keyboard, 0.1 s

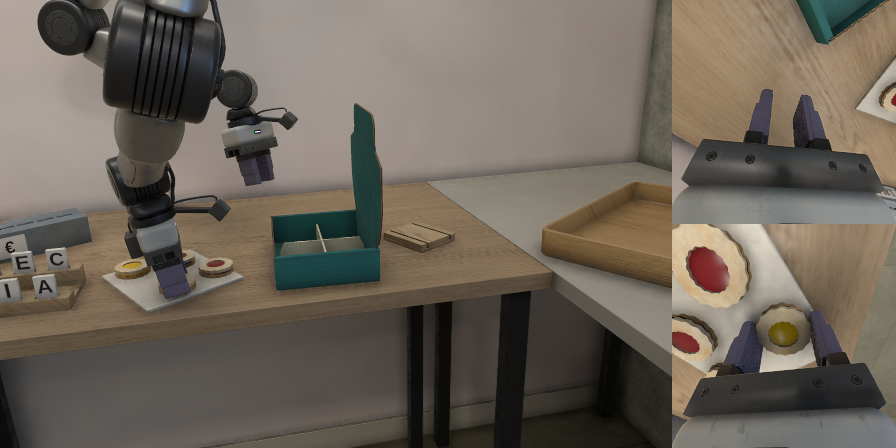R -268 357 826, 16 99 5, 30 0 -96, 55. L -165 267 1111, 18 97 -14, -61 0 -79, 26. Base. Camera 1181, -1 32 95, 100 4 0

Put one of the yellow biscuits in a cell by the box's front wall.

R> r4 x1
